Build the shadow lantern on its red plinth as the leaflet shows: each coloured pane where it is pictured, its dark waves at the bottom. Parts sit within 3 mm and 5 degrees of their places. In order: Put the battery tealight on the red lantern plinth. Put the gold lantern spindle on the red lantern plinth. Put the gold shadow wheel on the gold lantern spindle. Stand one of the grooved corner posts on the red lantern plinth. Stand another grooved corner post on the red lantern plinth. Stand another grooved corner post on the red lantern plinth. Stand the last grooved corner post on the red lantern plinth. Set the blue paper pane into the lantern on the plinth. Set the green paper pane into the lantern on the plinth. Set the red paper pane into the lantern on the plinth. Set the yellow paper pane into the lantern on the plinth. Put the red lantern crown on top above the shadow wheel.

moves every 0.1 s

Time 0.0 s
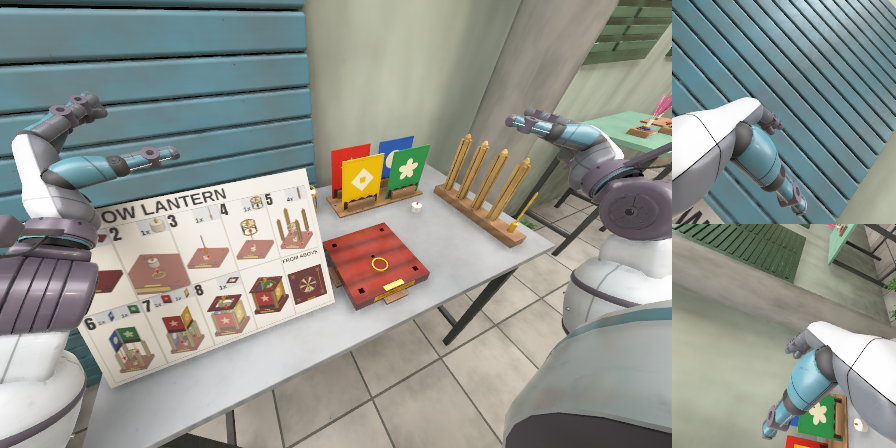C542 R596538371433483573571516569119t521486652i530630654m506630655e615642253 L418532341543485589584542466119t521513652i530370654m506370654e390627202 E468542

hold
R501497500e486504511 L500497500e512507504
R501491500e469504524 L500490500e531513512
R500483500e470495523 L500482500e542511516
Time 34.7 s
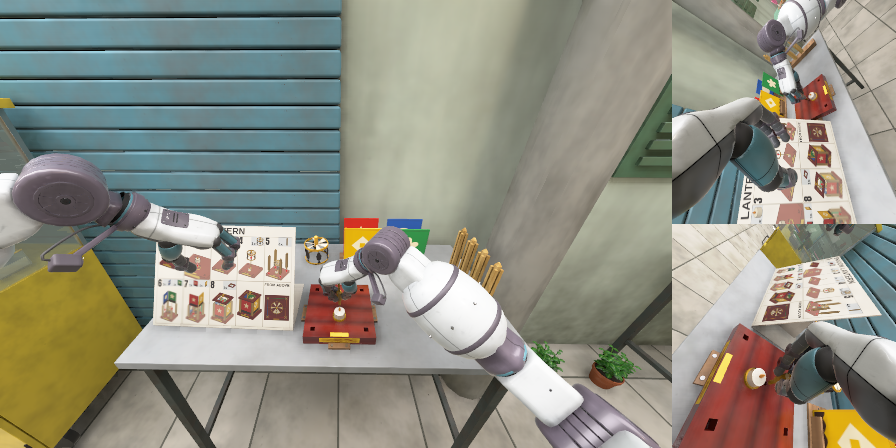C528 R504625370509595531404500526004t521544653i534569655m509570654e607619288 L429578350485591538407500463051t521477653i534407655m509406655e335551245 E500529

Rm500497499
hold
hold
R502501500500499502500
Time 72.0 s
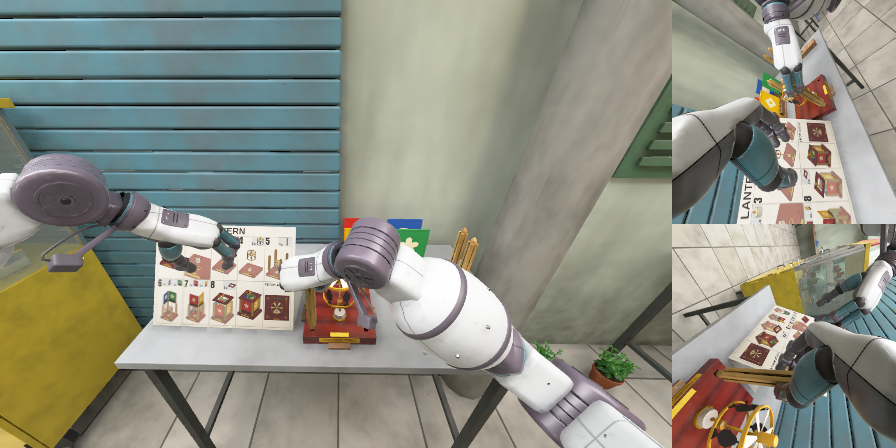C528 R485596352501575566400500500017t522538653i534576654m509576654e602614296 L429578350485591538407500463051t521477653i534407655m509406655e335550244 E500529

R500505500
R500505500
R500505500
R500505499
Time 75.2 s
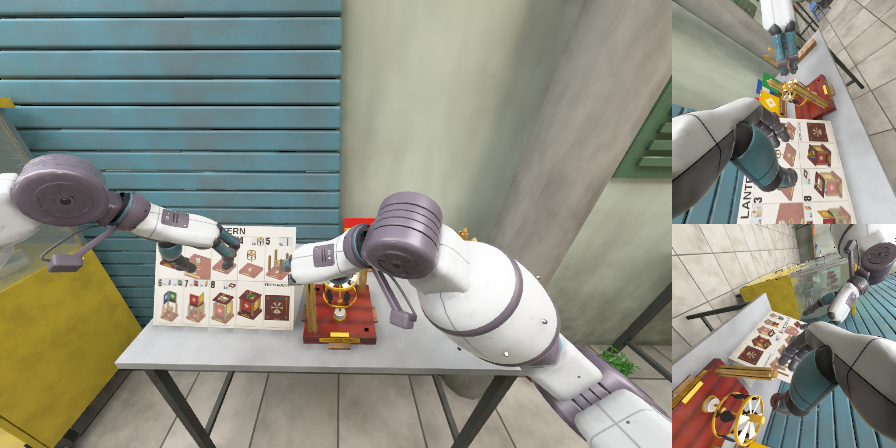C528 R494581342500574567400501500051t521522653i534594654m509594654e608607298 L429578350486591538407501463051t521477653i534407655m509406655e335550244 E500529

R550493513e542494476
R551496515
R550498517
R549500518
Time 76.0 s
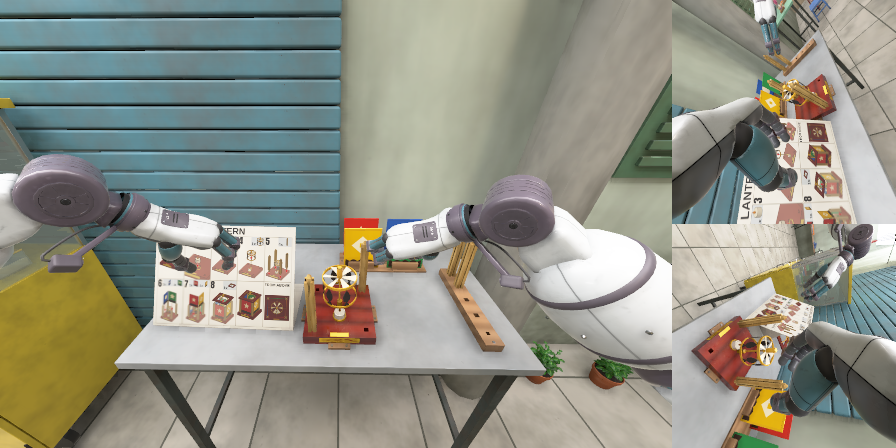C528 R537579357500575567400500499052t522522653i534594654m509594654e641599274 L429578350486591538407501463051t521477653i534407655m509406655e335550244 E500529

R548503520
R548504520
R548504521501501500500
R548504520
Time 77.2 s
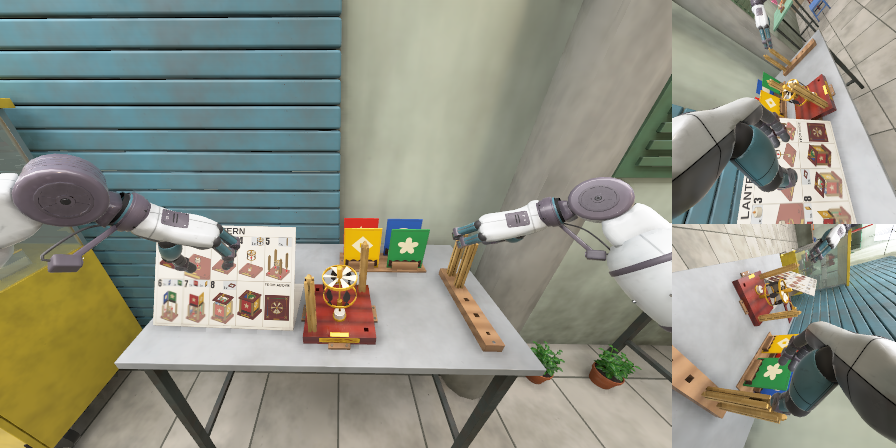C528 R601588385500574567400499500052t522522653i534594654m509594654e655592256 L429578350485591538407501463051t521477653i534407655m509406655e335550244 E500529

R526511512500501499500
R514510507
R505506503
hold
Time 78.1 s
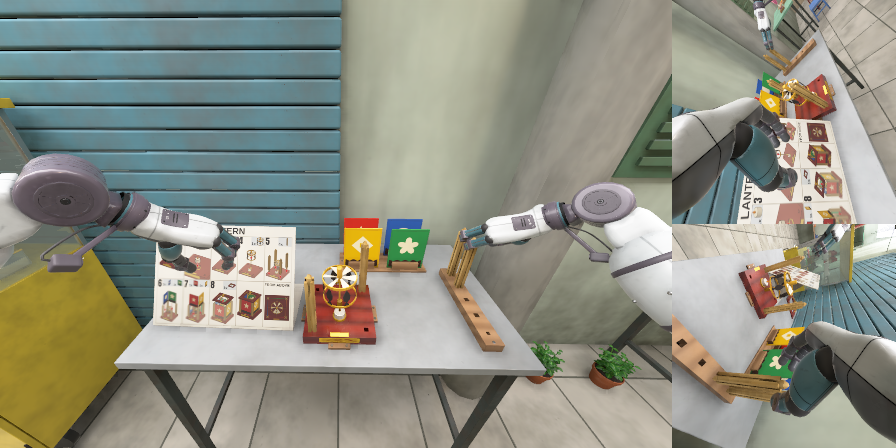C528 R607591388501574567400500501052t522522653i534594654m509594654e655593256 L429578350485591538407500463051t521477653i534407655m509406655e335550244 E500529

R499512506t500505500i500495500m500495500
R500521511499500500500m500495500
R501525514t500504500i500496500m500495500
R500522512t500504500i500496500m500495500
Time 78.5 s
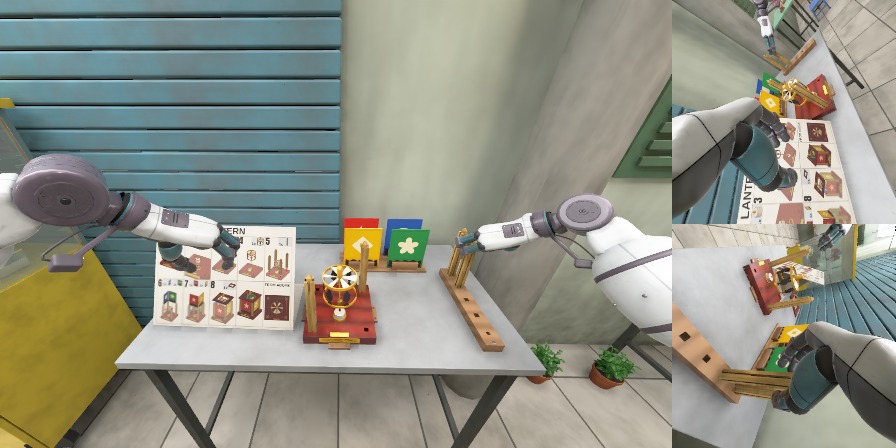C528 R607600392500575566400500501040t522527653i534588654m509588654e652596258 L429578350485591538407500463051t521477653i534407655m509406655e335550244 E500529

R500515508i500496500m500495500
R500506503t500504500i500496500m500495500
Rt500504500i500496500m500495500
Rt500504500i500496500m500495500
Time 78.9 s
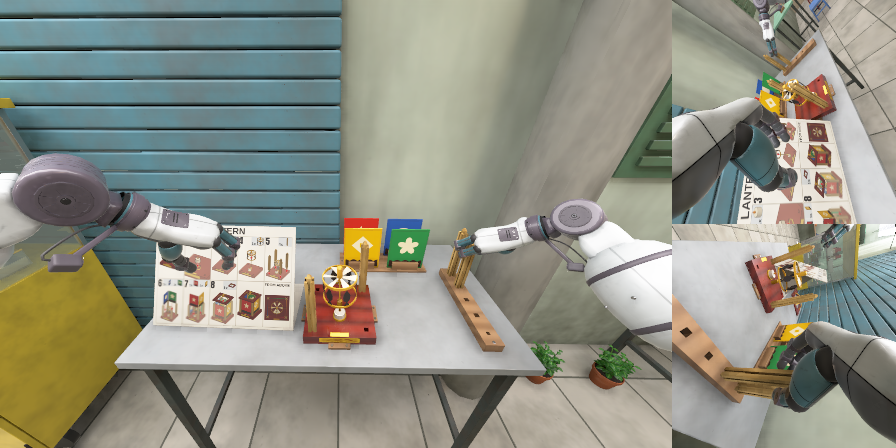C528 R606603394501575566400500501030t522531653i534583654m509581654e651598259 L429578350485591538407500463051t521477653i534407655m509406655e335550245 E500529

Rt499504500i500496500m500495500
Rt499504500i500496500m500495500
Rt500504500i500496500m500495500
Rt500505500i500496500m500495500
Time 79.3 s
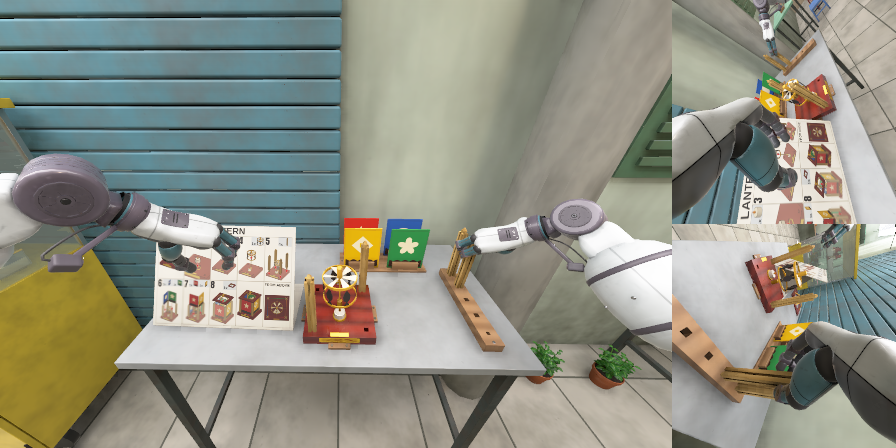C528 R606603394501575566400500501021t521536653i534578654m509576655e651598259 L429578350485591538407500463051t521477653i534407655m509406655e335550244 E500529

Rt500501500i500496500m500499500
Ri500496500
Rt500502499i499500500m500498499
Rt501508498i499499499m500496498
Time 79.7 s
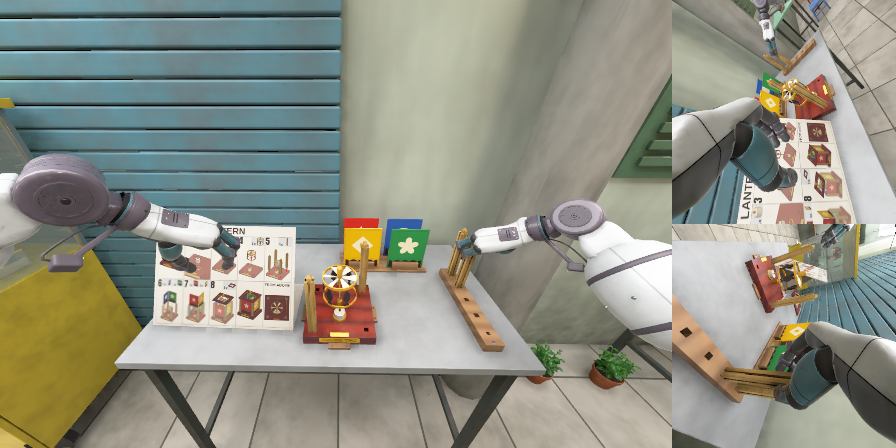C528 R606603394501575566400500501020t521535654i534576655m509575655e651598259 L429578350485591538407500463051t521477653i534407655m509406655e335550244 E500529

Rt501512497i499497499m499494498
Rt501514497i499495499m499493498
hold
R500499500t501512497i499494498m500493497
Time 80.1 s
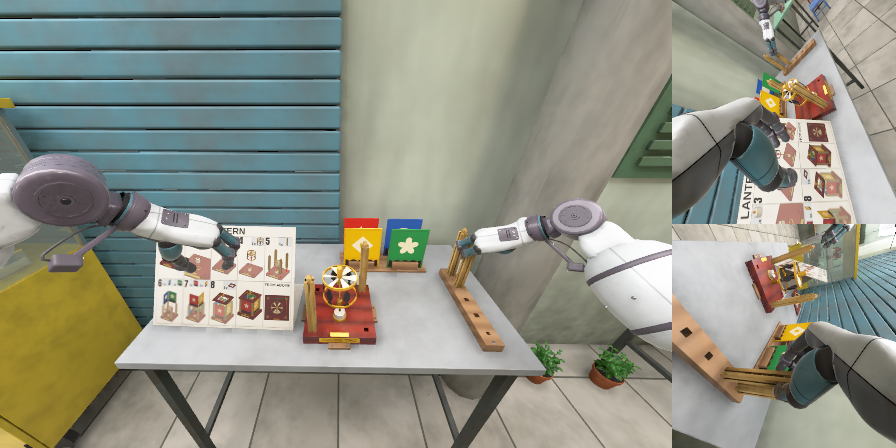C528 R606603394501575566400500501017t522538653i533576655m509575655e651598259 L429578350485591538407500463051t521477653i534407655m509406655e335550244 E500529

R500494500
R500487500t500511497
R500476500
R497468499
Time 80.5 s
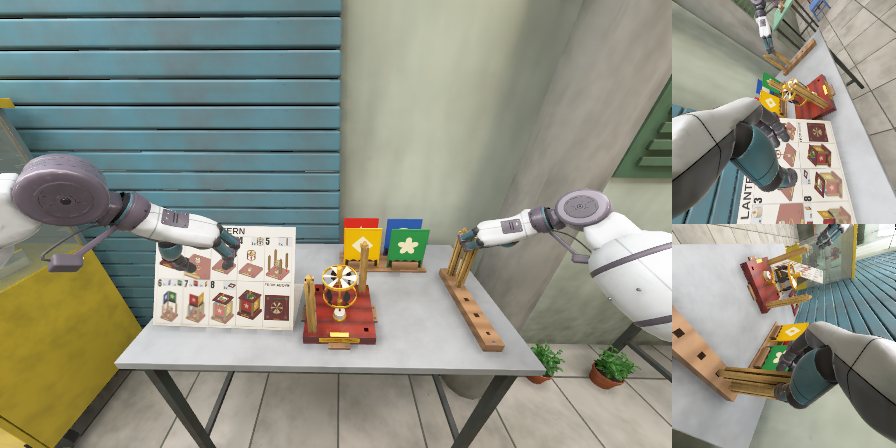C528 R606597394501575566400500501017t522537653i533576654m509574655e651596260 L429578350485591538407500463051t521477653i534407655m509406655e335550244 E500529

R487467495
R476470491
R465476487
R458482484
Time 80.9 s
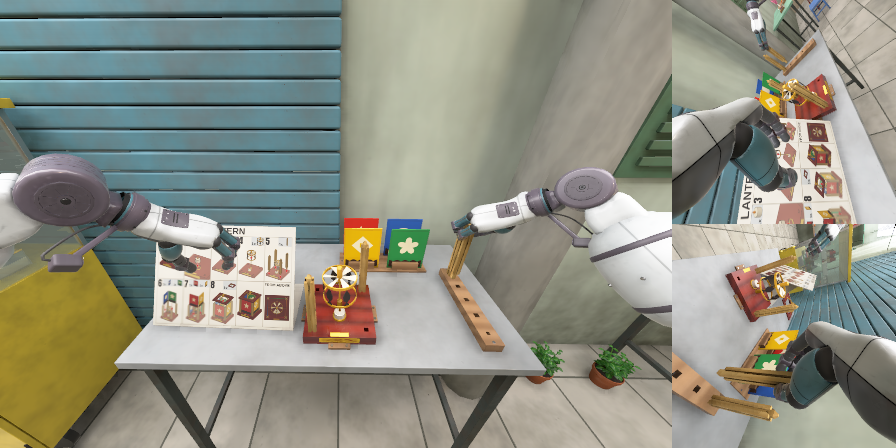C528 R595584389501575566400501501017t521537653i533576654m509574655e651592264 L429578350485591538407500463051t521477653i534407655m509406655e335550245 E500529

R454486481
R453489480
R453492479
R453494478
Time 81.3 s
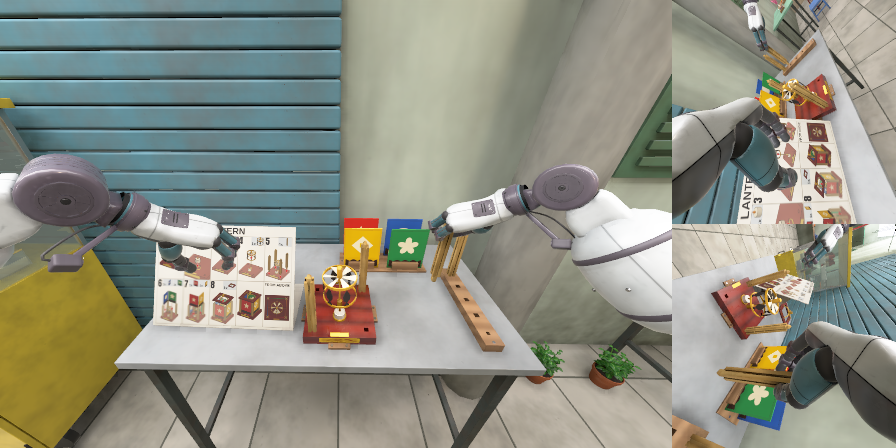C528 R574579380502575566400501502017t521537653i533576654m509574655e650593266 L429578350485591538407500463051t521477653i534407655m509406655e335550245 E500529

R453495477
R453495477
R454496477
R454496476
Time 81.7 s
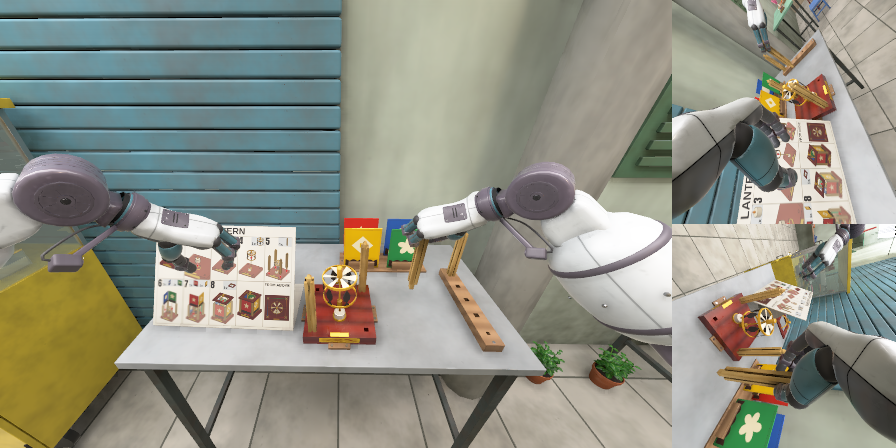C528 R557577371502575567400501502017t521537653i533576654m509574655e646595270 L429578350485591538407500463051t521477653i534407655m509406655e335550245 E500529

R454498475
R455499474
R456501474499499501500
R456505473
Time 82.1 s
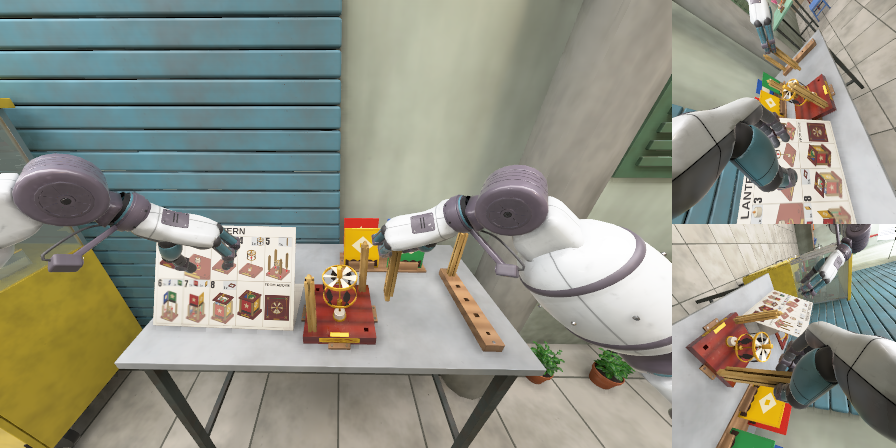C528 R535577358501575566400500501017t521537653i533576654m509574655e639598277 L429578350485591538407500463051t521477653i534407655m509406655e335550245 E500529

R461511476
R469517480
R481525487t499512497i500496499
R491530493
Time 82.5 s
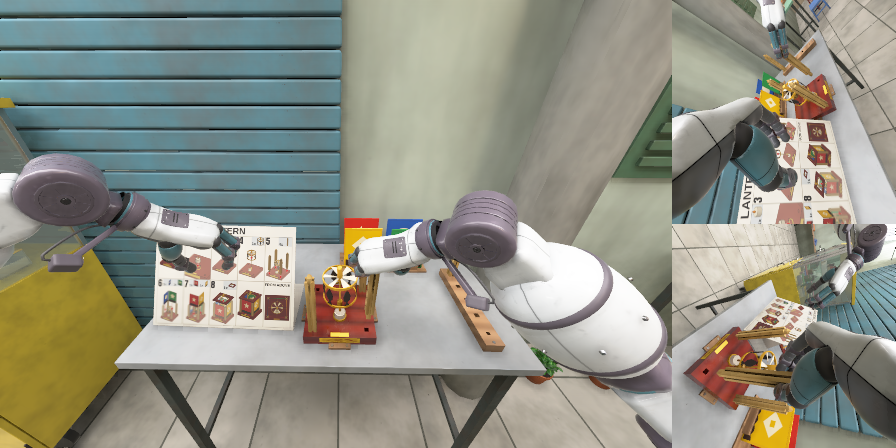C528 R523586351501575566400500501017t521537653i533576654m509574655e633604280 L429578350485591538407500463051t521477653i534407655m509406655e335550245 E500529

R498526498
R500517499
R500508500
R499503500
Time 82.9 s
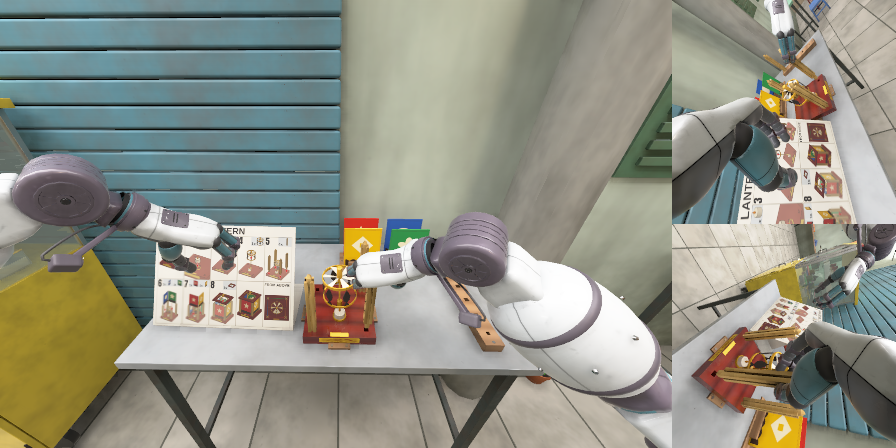C528 R523592351501575566400500501017t521537653i534576654m509575655e634608275 L429578350485591538407500463051t521477653i534407655m509406655e335550245 E500529

hold
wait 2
R501501501
R501503502
R500504502
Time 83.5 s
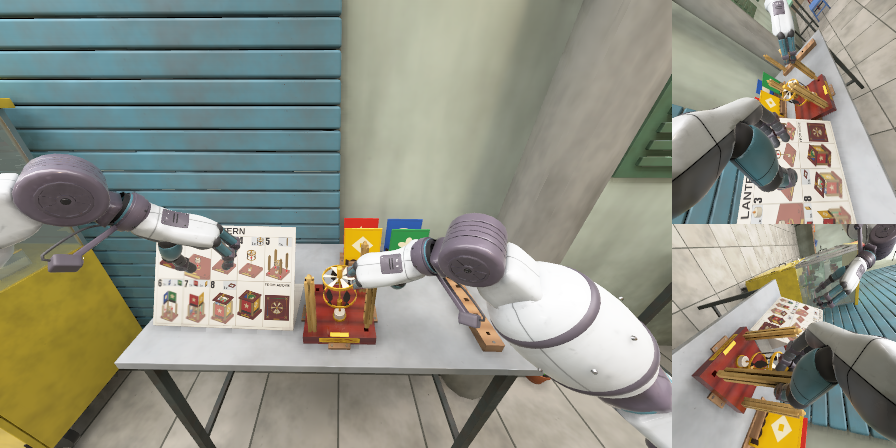C528 R523593351501575566400500501017t521537653i534576654m509575655e634608275 L429578350485591538407500463051t521477653i534407655m509406655e335550244 E500529

R500505501
R500505500
R500505499
R500505500
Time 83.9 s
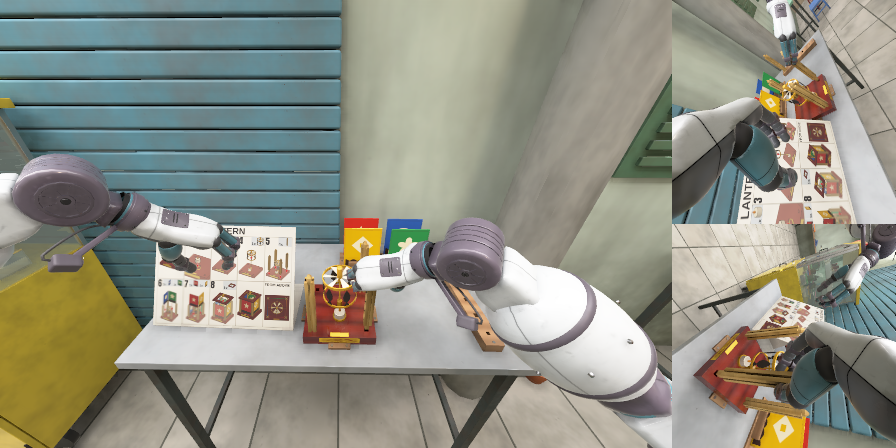C528 R523595351501575566400500501017t521537653i534576654m509575655e634609274 L429578350485591538407500463051t521477653i534407655m509406655e335550244 E500529

R500506500
R500505500
R500505500
R500505500501499499500
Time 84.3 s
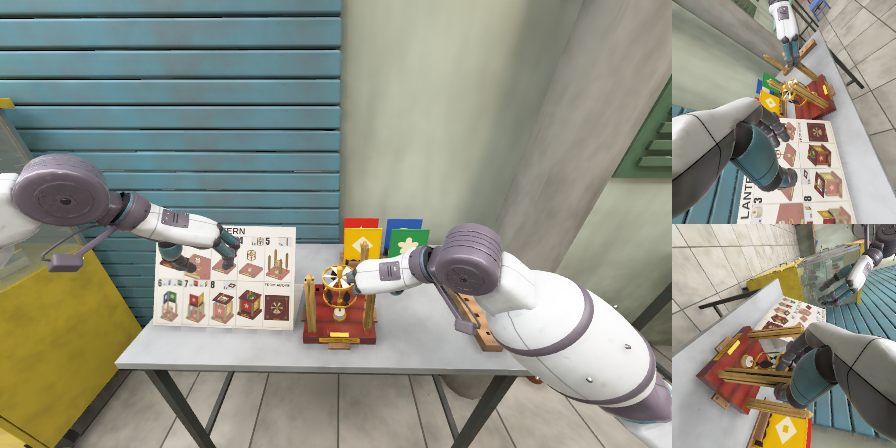C528 R523598351501575566400500501017t521537653i534576654m509575655e634610272 L429578350485591538407500463051t521477653i534407655m509406655e335550244 E500529

R499506499
R498505499500499499500
R498505499500499499500
R499505500500499499500
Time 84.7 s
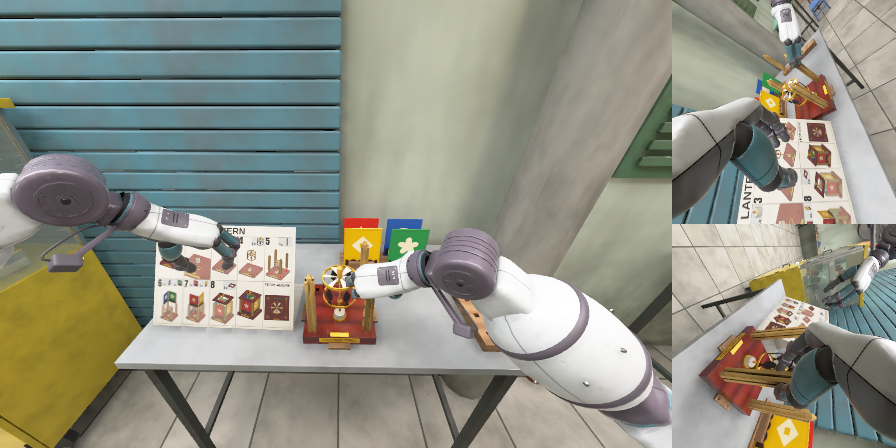C528 R522600351501575567400502499017t521537653i534576654m509575655e634610272 L429578350485591538407500463051t521477653i534407655m509406655e335550244 E500529

R500506500
R500505500
R500505499
R500504500
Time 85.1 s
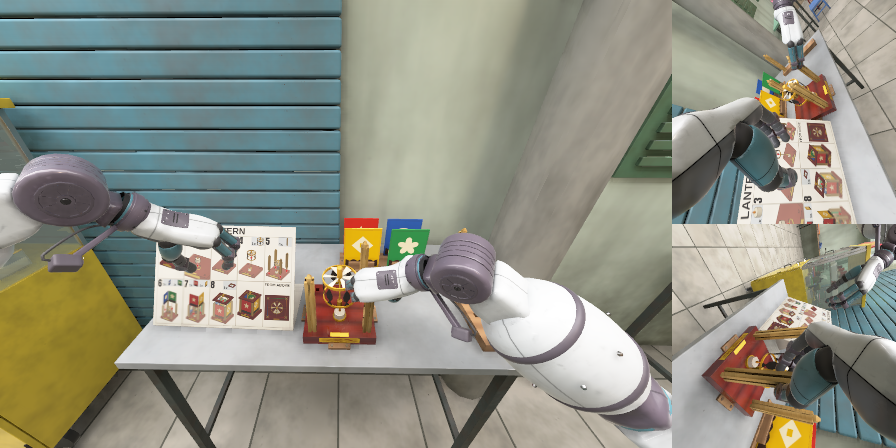C528 R522602351501575566400502499017t521537653i534576654m509575655e634611271 L429578350485591538407500463051t521477653i534407655m509406655e335550244 E500529

R500502500
Rt501512497
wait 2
Rt501506499i500498499m499497499
R500500500t499500500i500499500m500499500
Rt500499500i500501500m500501500
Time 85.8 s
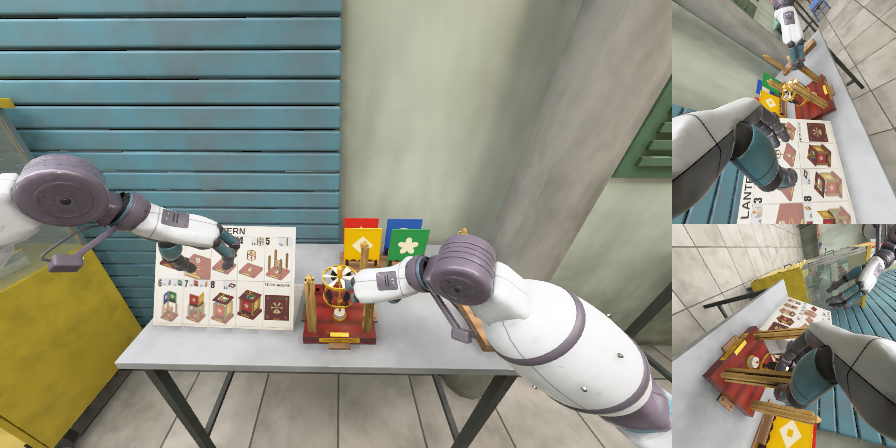C528 R522602351501575567400502499019t520536654i534576655m509575655e634611270 L429578350485591538407500463051t521477653i534407655m509406655e335550245 E500529

Ri500501500
Rt500500499i500502500m500501500
Rt500499500m500501500
Rt500495500i500505500m500506500
R500495498t501492500i500508500m500511499
R500489494t501490500i500511500m500512499
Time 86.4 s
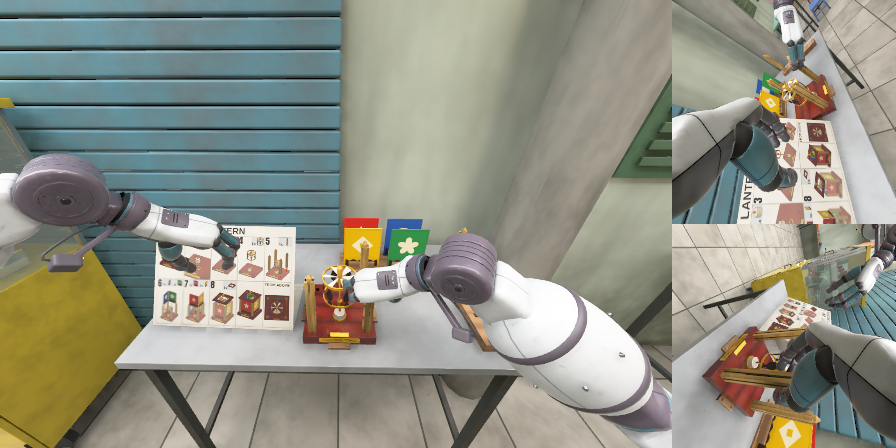C528 R522601350501575567400502499034t521530653i534583654m509584654e634611271 L429578350485591538407500463051t521477653i534407655m509406655e335550244 E500529

R500479488t501490500i500511500m500512500
R500471483i500509500m500508500
R500465479498502502500t500497500
R499461478496504504500t500499500
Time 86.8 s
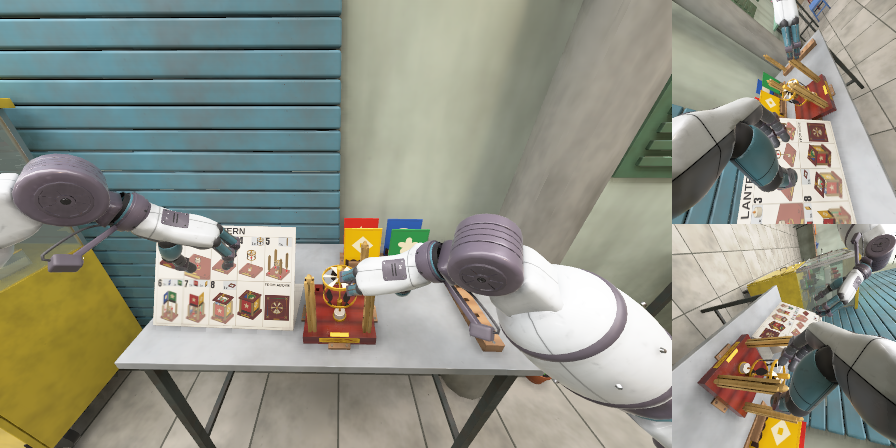C528 R522588342501576565400500501051t521522653i534594654m509594654e635606275 L429578350485591538407500463051t521477653i534407655m509406655e335550245 E500529

R502459480494507506500e495487518
R508458485492509508500e496486516
R517461495490510510500
R526465506489511511500
